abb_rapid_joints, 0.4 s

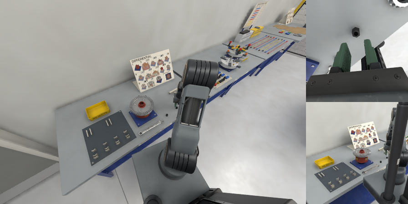R joints 36 31 114 0 35 -6, 397 -245 915, 0 0 -100, -51 -86 0, 30. Torso joints 541. Base. Camera 10 137 1564, 58 -25 -77, -39 -92 0
MoveAbsJ [36.1,30.7,113.7,0.0,35.3,-5.6], vmax, fine, tool0;
g_MoveTo 30.0;
Set_torso [541.3];
Set_base [0.0,0.0,0.0];

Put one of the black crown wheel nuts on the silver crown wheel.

MoveAbsJ [36.0,33.1,112.0,0.2,34.2,-4.7], vmax, fine, tool0;
g_MoveTo 27.8;
